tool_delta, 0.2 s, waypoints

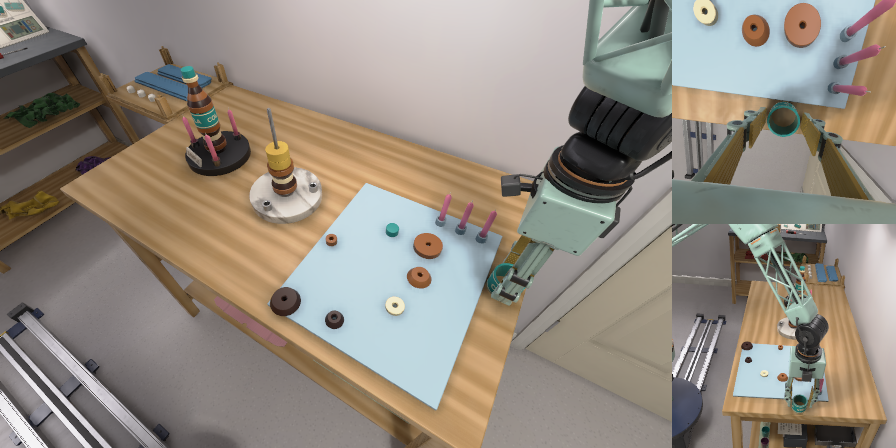R 305 526 309, 0 100 0, 53 0 85, 70. Camera 567, -2 76 64, 100 3 0

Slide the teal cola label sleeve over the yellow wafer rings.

R500500500500500500482
